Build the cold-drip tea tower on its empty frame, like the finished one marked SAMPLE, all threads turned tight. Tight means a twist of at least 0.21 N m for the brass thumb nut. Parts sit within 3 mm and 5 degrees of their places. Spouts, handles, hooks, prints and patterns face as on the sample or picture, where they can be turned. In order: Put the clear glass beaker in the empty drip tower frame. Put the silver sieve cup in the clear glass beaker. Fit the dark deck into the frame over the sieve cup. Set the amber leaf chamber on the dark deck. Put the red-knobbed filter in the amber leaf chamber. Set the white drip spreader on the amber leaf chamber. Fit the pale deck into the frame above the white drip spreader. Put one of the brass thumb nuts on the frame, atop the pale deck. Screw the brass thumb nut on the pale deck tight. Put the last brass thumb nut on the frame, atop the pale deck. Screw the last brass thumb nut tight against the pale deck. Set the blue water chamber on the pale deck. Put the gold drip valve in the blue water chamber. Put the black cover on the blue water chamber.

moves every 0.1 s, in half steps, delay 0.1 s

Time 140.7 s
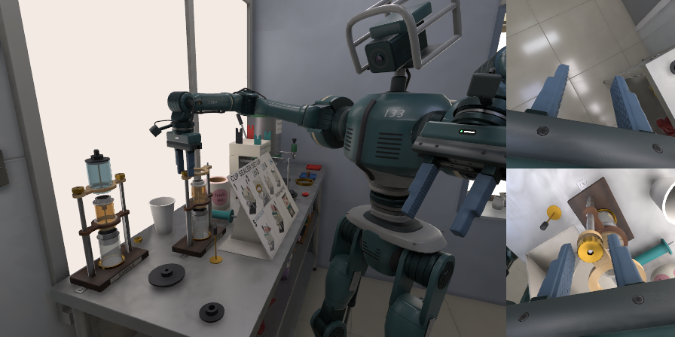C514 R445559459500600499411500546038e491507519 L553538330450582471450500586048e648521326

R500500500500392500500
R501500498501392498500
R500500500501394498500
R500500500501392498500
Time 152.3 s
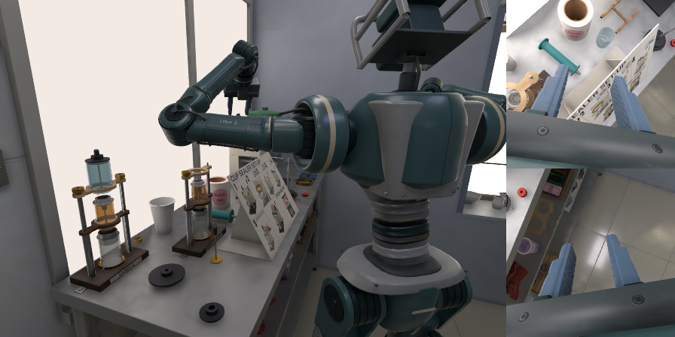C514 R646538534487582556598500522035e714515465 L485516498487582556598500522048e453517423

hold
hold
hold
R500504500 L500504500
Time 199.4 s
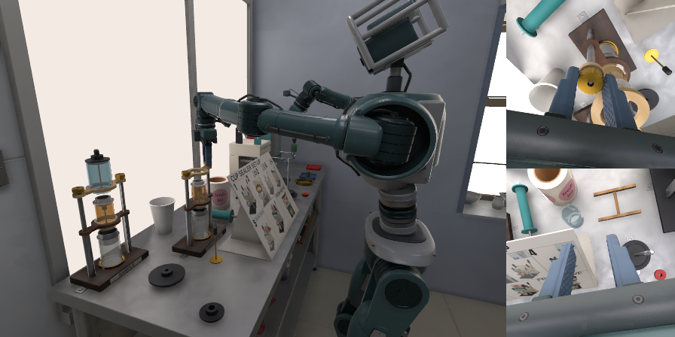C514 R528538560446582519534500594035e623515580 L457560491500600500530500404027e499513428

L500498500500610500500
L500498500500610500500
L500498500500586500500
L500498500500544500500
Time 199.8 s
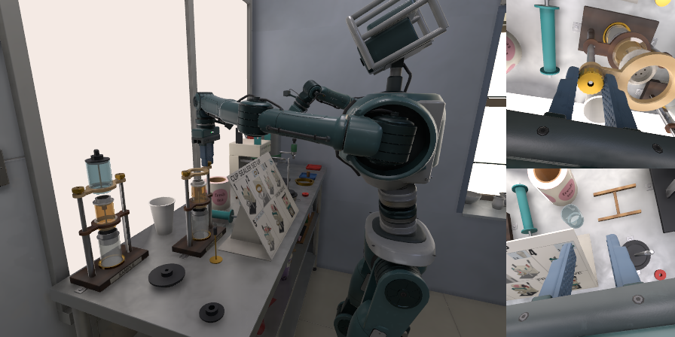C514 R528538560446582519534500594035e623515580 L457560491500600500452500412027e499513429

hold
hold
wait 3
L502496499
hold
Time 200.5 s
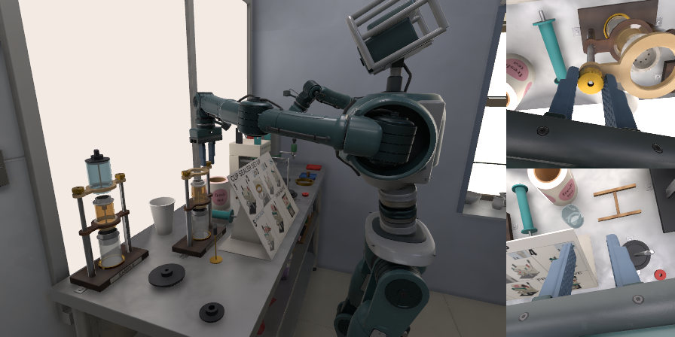C514 R528538560446582519534500594035e623515580 L457560491500600500436500423027e499513429

hold
hold
L502496499500500500511
hold
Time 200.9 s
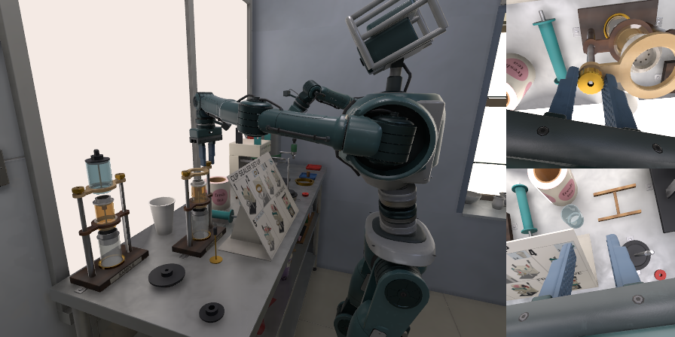C514 R528538560446582519534500594035e623515580 L457560491500600500436500423027e499513429

hold
hold
L498502501500478500500
L500500500500436500500
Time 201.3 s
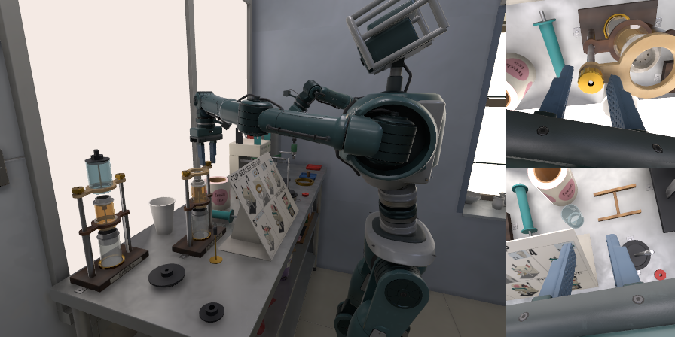C514 R528538560446582519534500594035e623515580 L457559491500600500441500419038e499513429

L500500500500404500500
L500500500500394500500
L500500500500394500500
L500500500500394500500
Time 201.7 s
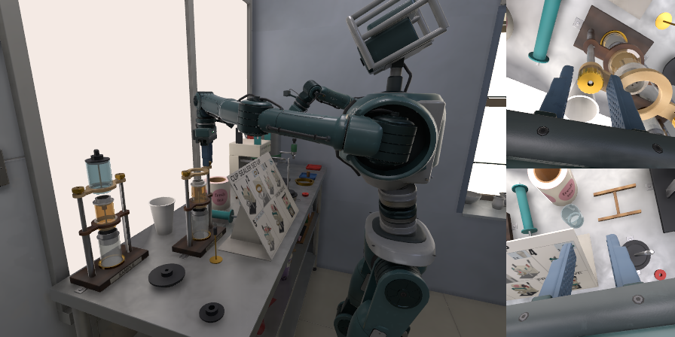C514 R528538560446582519534500594035e623515580 L457559491500600500509500400038e499513429

L500500500500392500500
L498500501500392500500
L498500501500394500500
L500500500500394500500
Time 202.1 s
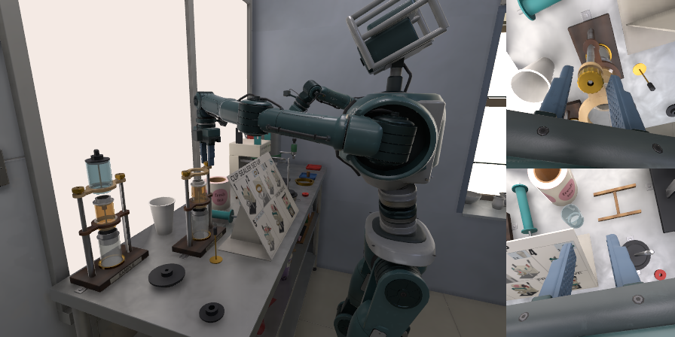C514 R528538560446582519534500594035e623515580 L457559491500600500569500428038e499513429

L500500500500392500500
L500500500500392500500
L500500500500394500500
L500500500500394500500
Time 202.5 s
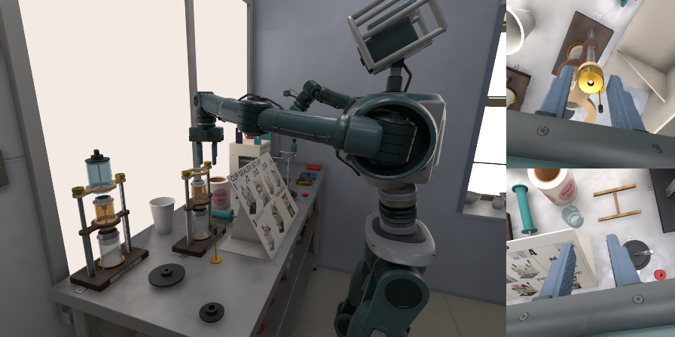C514 R528538560446582519534500594035e623515580 L457559491499600500600501507038e499513429

L500500500500394500500
L500500500500392500500
L500500500500392500500
L500500500500394500500
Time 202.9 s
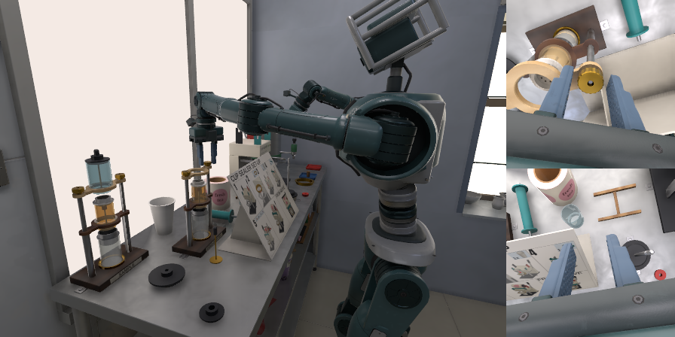C514 R528538560446582519534500594035e623515580 L457560491499600500566501575038e499512429

L502500499500394500500
L502500499500392500500
L500500500500392500500
L500500500500392500500
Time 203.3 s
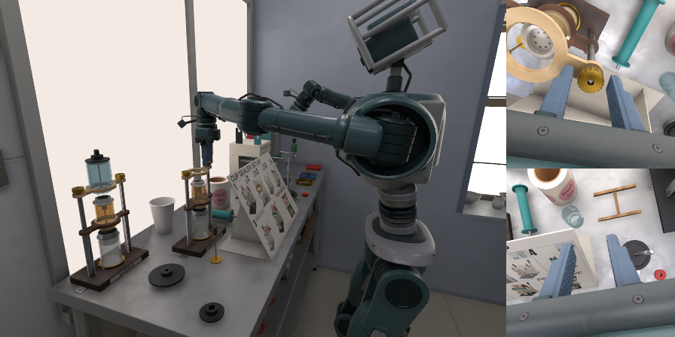C514 R528538560446582519534500594035e623515580 L457560491499600499505501600038e499512429

L500500500500394500500
L500500500500394500500
L500500500500394500500
L500500500500392500500
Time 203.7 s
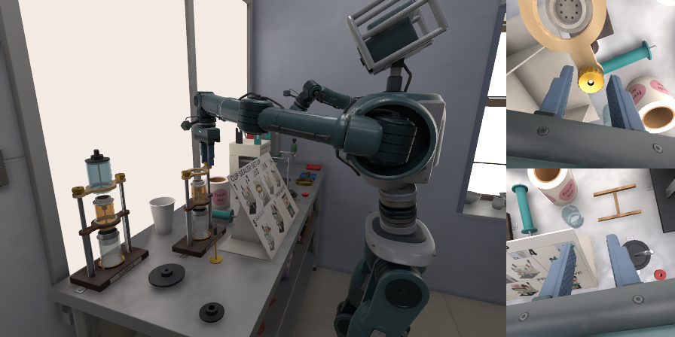C514 R528538560446582519534500594035e623515580 L457559491500600499434500575038e499512429

L500500500500392500500
L500500500500392500500
L500500500500408500500
L500502500500434500500
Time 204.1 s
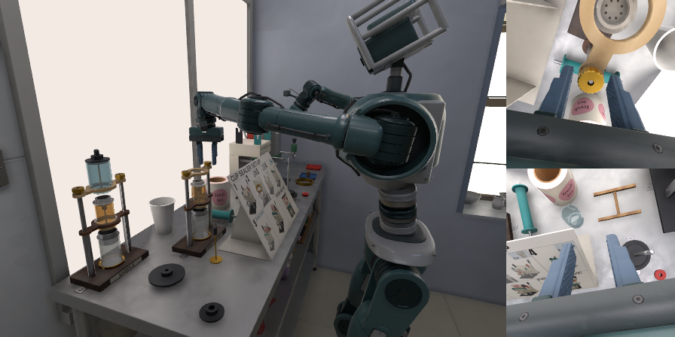C514 R528538560446582519534500594035e623515580 L457559491500600499400500507038e499512429

L500502500502462499500
hold
hold
hold
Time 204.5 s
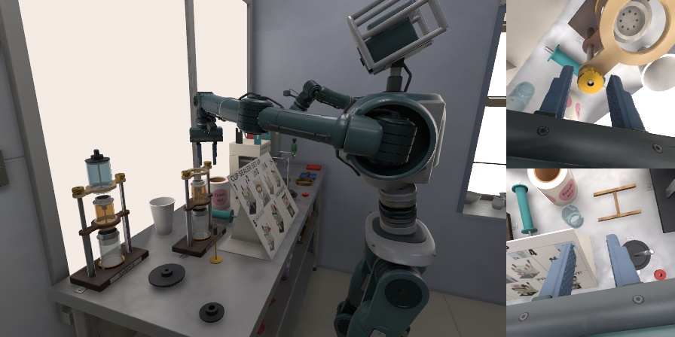C514 R528538560446582519534500594035e623515580 L457560491500600500401500484038e499512429

hold
hold
L500502500
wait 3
L500500500500500500484
hold
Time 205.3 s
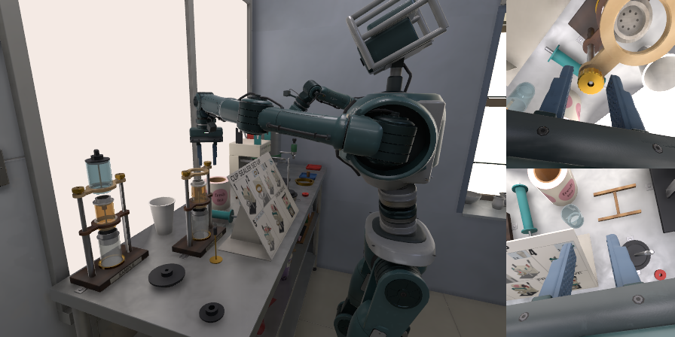C514 R528538560446582519534500594035e623515580 L457560491500600500401500484038e499512429

hold
hold
hold
L500500500500500500494
L500500500500524500500
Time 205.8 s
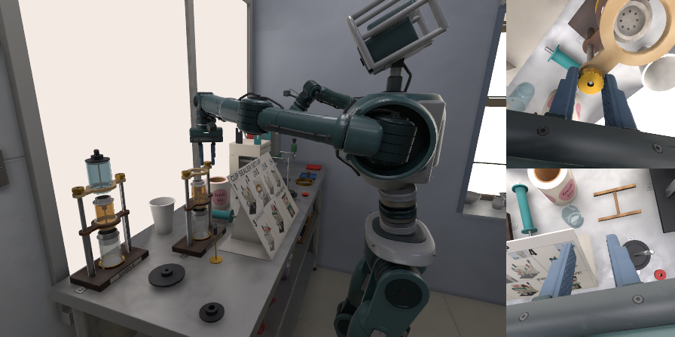C514 R528538560446582519534500594035e623515580 L457560491500600500401500484026e499512429

L500500500500566500500
L500500500498596501500
L500500500498606501500
L500500500500610500500
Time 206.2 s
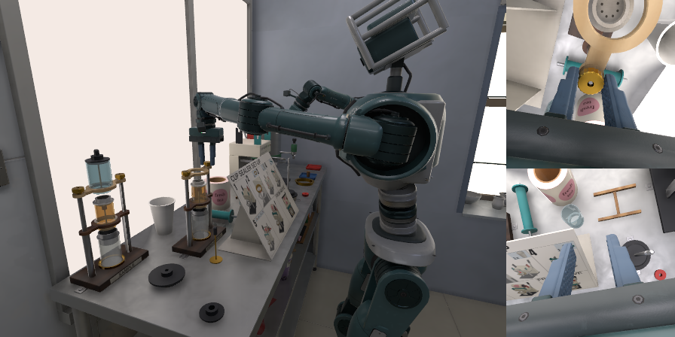C514 R528538560446582519534500594035e623515580 L457560491500600499409500542026e499512429

L500500500500610500500
L500500500500610500500
L500500500500610500500
L500500500500610500500
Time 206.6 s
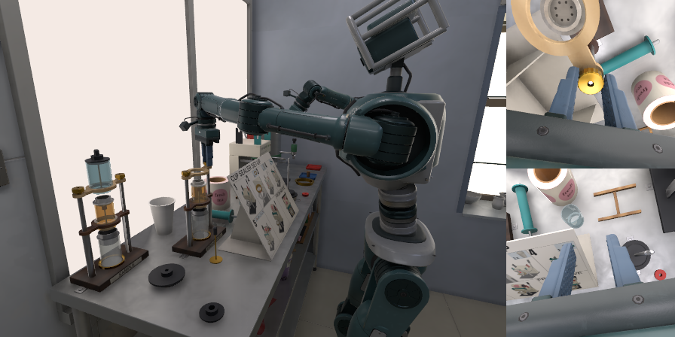C514 R528538560446582519534500594035e623515580 L457560491500600499467501594026e499513429

L500500500500610500500
L500500500500610500500
L500500500500610500500
L500500500500610500500
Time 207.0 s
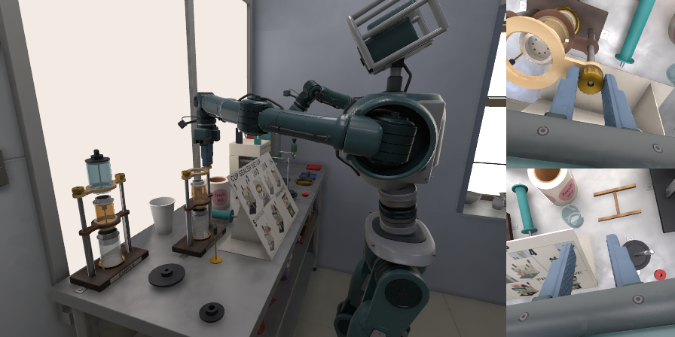C514 R528538560446582519534500594035e623515580 L457560491500600499535501594026e499513429

L500500500500610500500
L500498500500610500500
L500498500500610500500
L500498500500610500500
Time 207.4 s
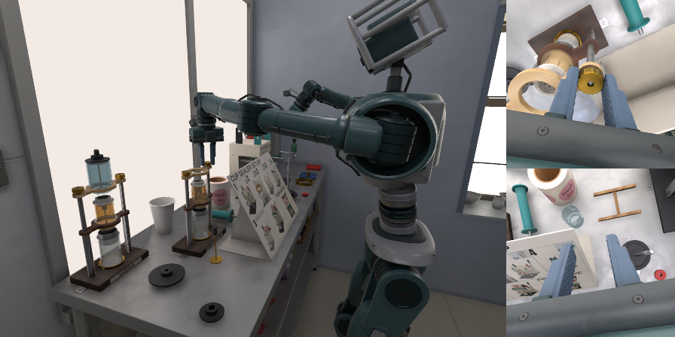C514 R528538560446582519534500594035e623515580 L457560491499600499591501541026e499513429

L500498500500610500500
L501498502500610500500
L501498502500610500500
L501498502502610499500
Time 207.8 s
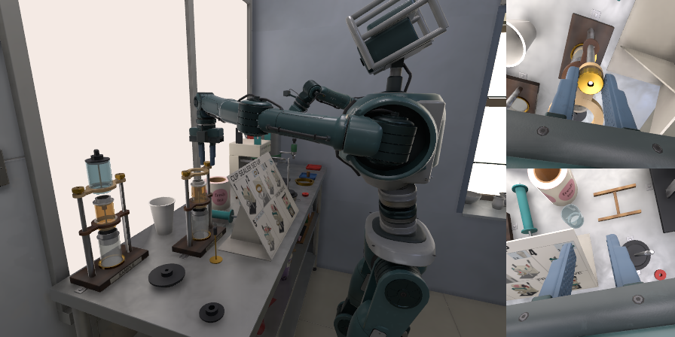C514 R528538560446582519534500594035e623515580 L457560491499600500593500463026e499513429

L501498502502610499500
L500498500500610500500
L500498500501610502500
L501498502500610500500
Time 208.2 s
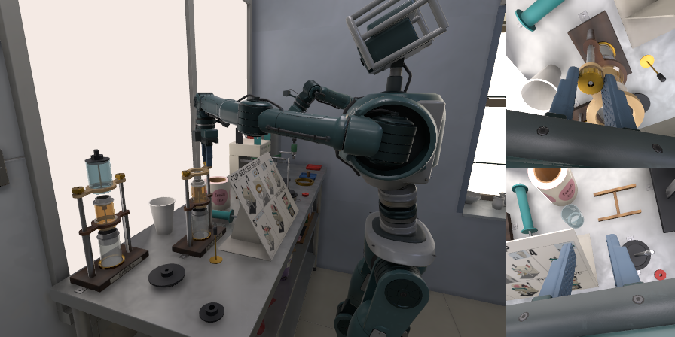C514 R528538560446582519534500594035e623515580 L457560491500600500539500408026e499513429

L501498502500610500500
L501498502500610500500
L500498500500612500500
L500498500500588500500
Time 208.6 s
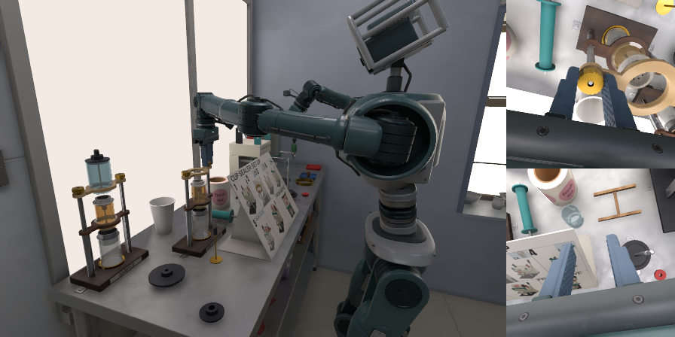C514 R528538560446582519534500594035e623515580 L457560491500600500452500412026e499513429

L500498500500544500500
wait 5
L500496500
hold
hold
L500496500500500500511
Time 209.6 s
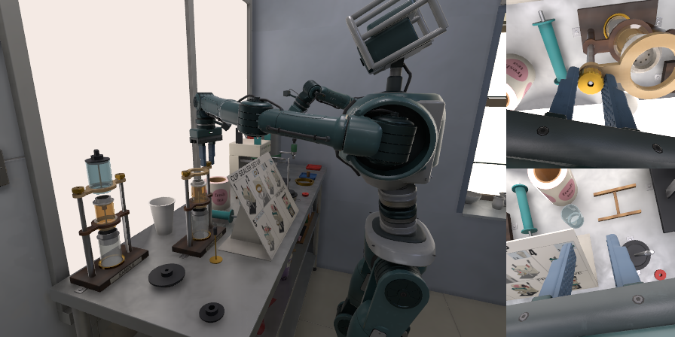C514 R528538560446582519534500594035e623515580 L457560491500600500436500423026e499513429

hold
hold
hold
L500502500500476500500
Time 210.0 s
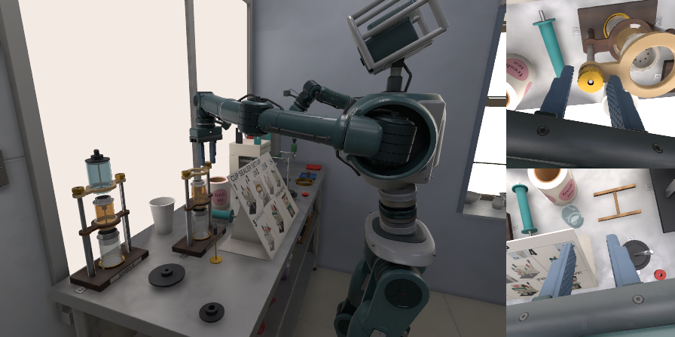C514 R528538560446582519534500594035e623515580 L457560491500600500436500423037e499513429

L502502499500436500500
L502500499500404500500
L500500500500394500500
L498500501500392500500
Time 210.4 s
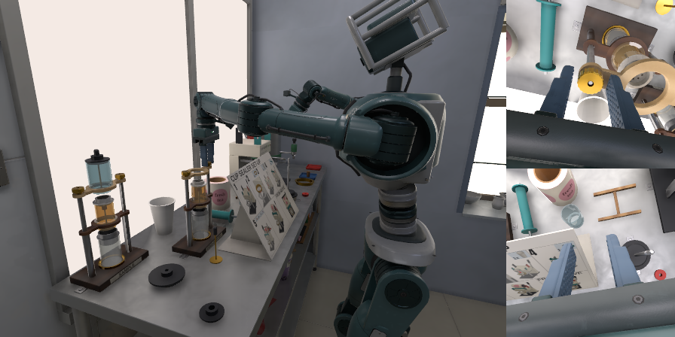C514 R528538560446582519534500594035e623515580 L457560491500600500490500401037e499513429

L500500500500392500500
L500500500500392500500
L500500500500392500500
L500500500500394500500
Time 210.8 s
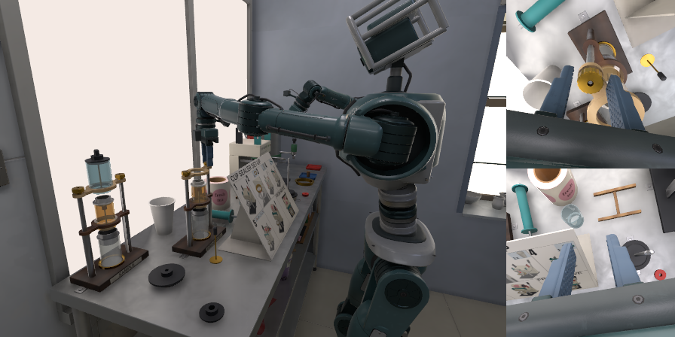C514 R528538560446582519534500594035e623515580 L457560491500600500555500416037e499513429

L500500500500394500500
L500500500500392500500
L500500500500392500500
L500500500500392500500
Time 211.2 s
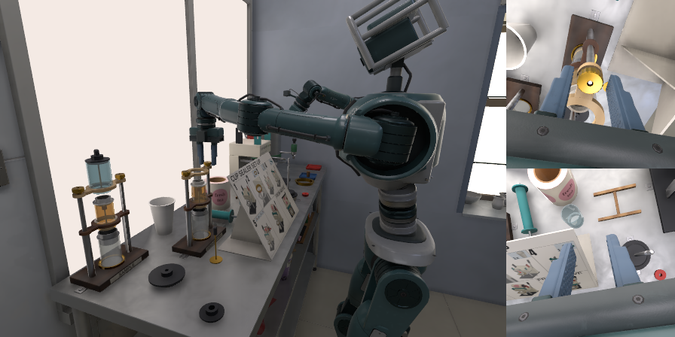C514 R528538560446582519534500594035e623515580 L457560491500600500598500479037e499513429

L500500500500392500500
L500500500500392500500
L500500500500392500500
L500500500500394500500
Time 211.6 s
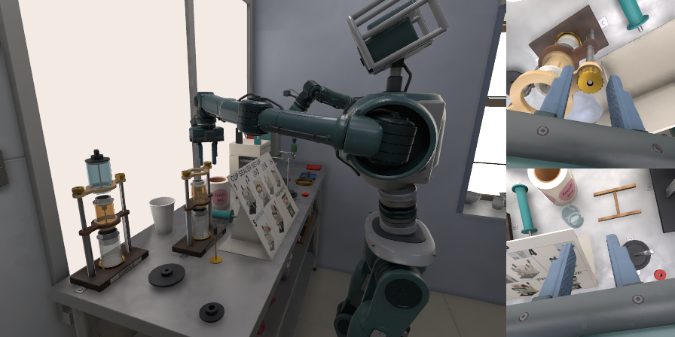C514 R528538560446582519534500594035e623515580 L457560491499600500584501554037e499513429

L500498500500394500500
L500498500500392500500
L500500500500392500500
L500502500500392500500
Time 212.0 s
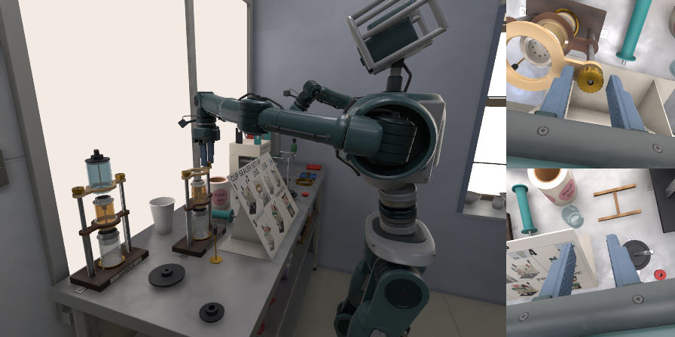C514 R528538560446582519534500594035e623515580 L457560491499600500513501599037e499512429

L500500500500392500500
L500500500500394500500
L500500500500394500500
L500500500500392500500
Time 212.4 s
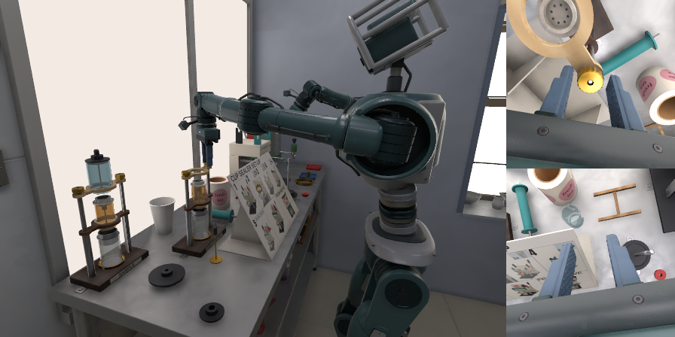C514 R528538560446582519534500594035e623515580 L457560491499600499440500580037e499512429

L500500500499392498500
L502500499499394498500
L502500499500392500500
L500500500500408500500
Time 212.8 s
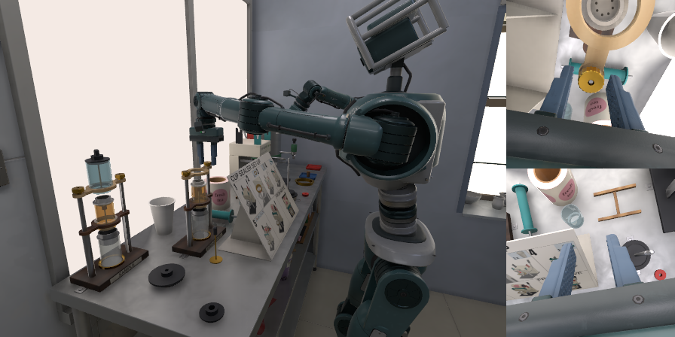C514 R528538560446582519534500594035e623515580 L457560491500600499401500514037e499512429

L500500500500434500500
L500502500500462500500
L500500500500484500500
hold
